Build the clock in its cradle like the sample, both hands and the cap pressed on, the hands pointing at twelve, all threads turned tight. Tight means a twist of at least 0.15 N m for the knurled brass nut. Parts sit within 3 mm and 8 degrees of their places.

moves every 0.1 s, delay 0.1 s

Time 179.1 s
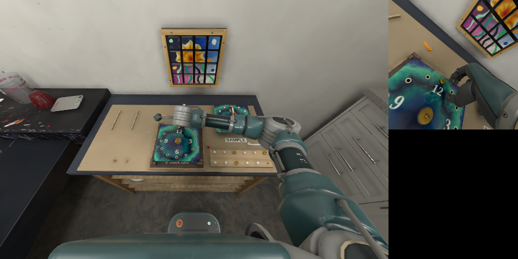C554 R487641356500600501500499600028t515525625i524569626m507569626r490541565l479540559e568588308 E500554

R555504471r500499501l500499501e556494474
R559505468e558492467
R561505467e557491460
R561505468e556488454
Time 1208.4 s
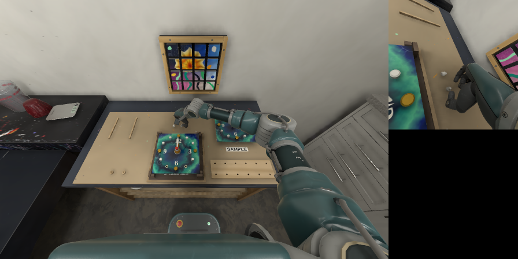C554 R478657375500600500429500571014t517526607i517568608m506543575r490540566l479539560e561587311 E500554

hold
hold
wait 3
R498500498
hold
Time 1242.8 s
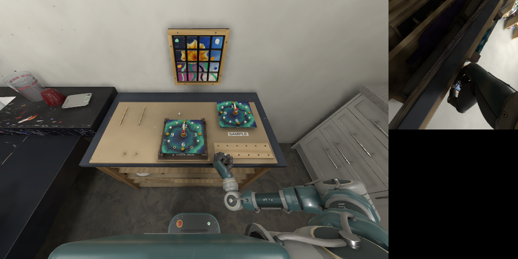C554 R538657327546498589411501546002t517534606i519557607m507545562r490543556l478542550e601604266 E500554

hold
hold
Rt500505497i501494497
Rt500502499i500498499
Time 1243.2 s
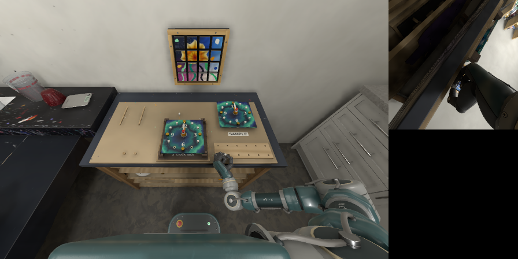C554 R538656327546497589411501546002t517534606i519557607m507545562r490543556l478542550e601604266 E500554

Rt500499500i500501500
Rt500498500i500501500
Rt500498500i500501499
Rt500497500i500502499
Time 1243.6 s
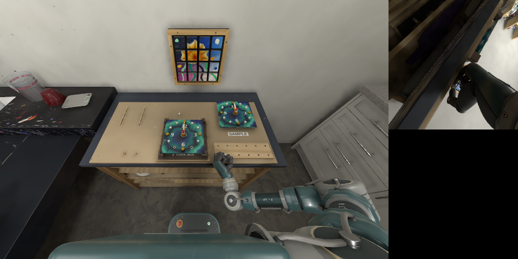C554 R538656327546497589411501546005t517532606i518559608m507545562r490543556l478542550e601604266 E500554

Rt500495500i499506500m500500501r500500501l500500501
Rt500493500i499509500m500499505r500498504l500498504
Rt500496500m500498507r500499503l501497504
Rm500498508r500498506l500499504
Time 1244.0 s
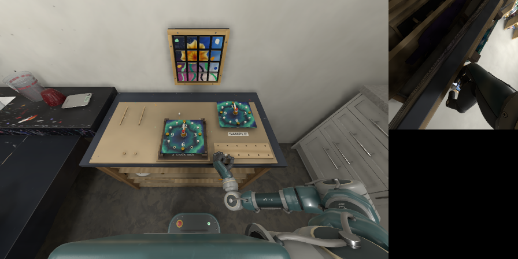C554 R538656327546497589411501546015t517526606i517567607m507544567r490541559l478540554e601604266 E500554

Rm500500506l500500502
Rm499500504r500500504l500500502
Rr500500502
Rm500500501r500500502l501500502
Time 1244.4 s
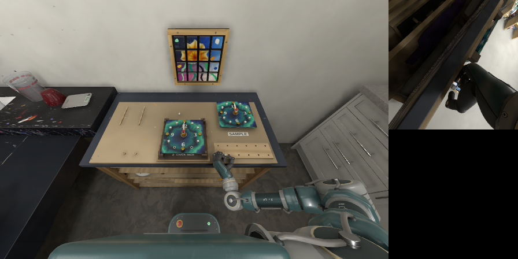C554 R538656327546497589411501546015t517526606i517568607m506543573r490541564l478540556e601604266 E500554

Rr500500502
Rl500500502
Rm500500501r500500501
Rl500500501
R499498499
R499495499
R500493499
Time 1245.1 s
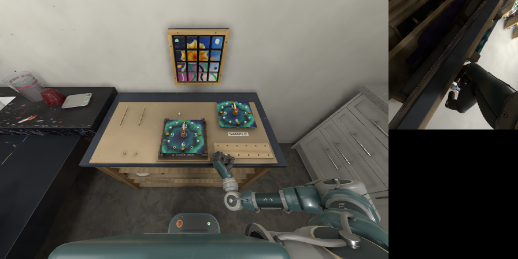C554 R538656327546497589411501546015t517526606i517568607m506543574r490540566l478540559e601603266 E500554

R500490499
R499487499
R498485500
R499485500
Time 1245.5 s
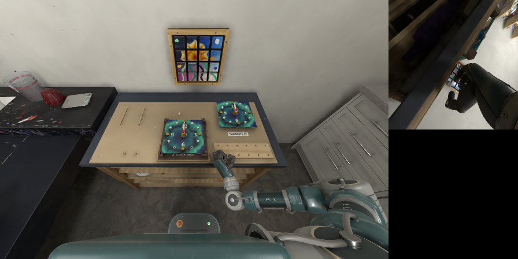C554 R538652327546498589411501546015t517526606i517568607m506543574r490540566l478540559e603602265 E500554

R499487500
R499490499
R499494499
hold
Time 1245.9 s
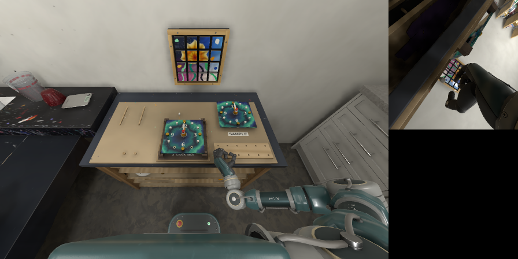C554 R538647327546498589411501546015t517526606i517568607m506543574r490540566l478540559e605599265 E500554

hold
hold
R499498500497502502500
R499495501494504505500
R498493502490506508500
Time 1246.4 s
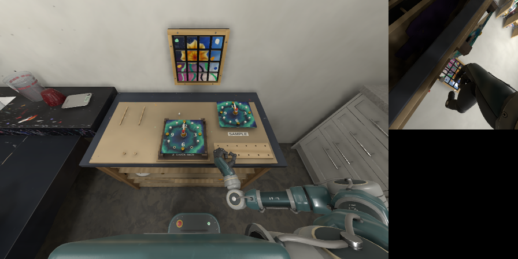C554 R538647327546499589411501546015t517526606i517568607m506543574r490540566l478540559e605599265 E500554

R498492503488506509500
R498490504487507511500
R499490504486507511500
R498490504486507511500e504489506
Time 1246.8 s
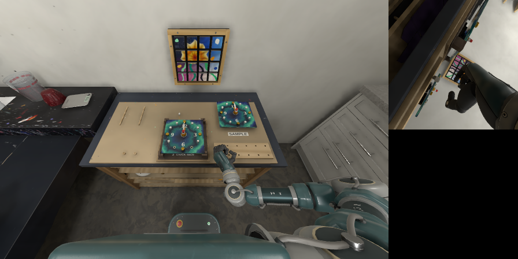C554 R538644329554523581417497555015t517526606i517568607m506543574r490540566l478540559e607596265 E500554

R499490504486507511500e504487508
R499489505486508512500e503489507
R499490505485508512500
R499490505485508512500
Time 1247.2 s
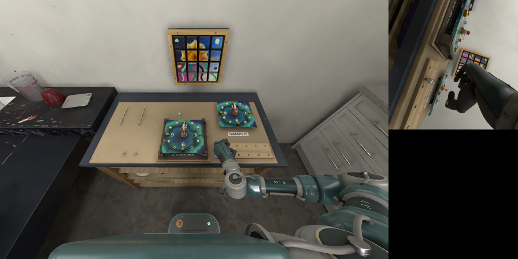C554 R538641330556547568424497565015t517526606i517568607m506543574r490540566l478540559e608592268 E500554

R499490505486508511500
R499492503486508512500
R499494501487508512500
R500496499489508514500
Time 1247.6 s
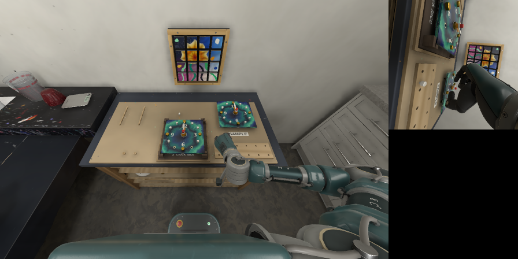C554 R538639332554566553431498572015t517526606i517568607m506543574r490540566l478540559e608589270 E500554

R500498496491509515500
R500499495491510515500
R499500494492510515500
R499500495492510515500
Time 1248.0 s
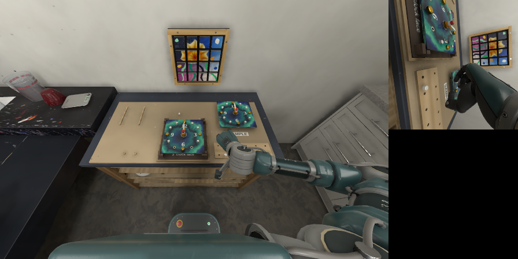C554 R538639330542584533443496582015t517526606i517568607m506543574r490540566l478540559e611585269 E500554

R500500494492510515500
R500500494491510515500
R500501494492510515500
R500501494492510515500
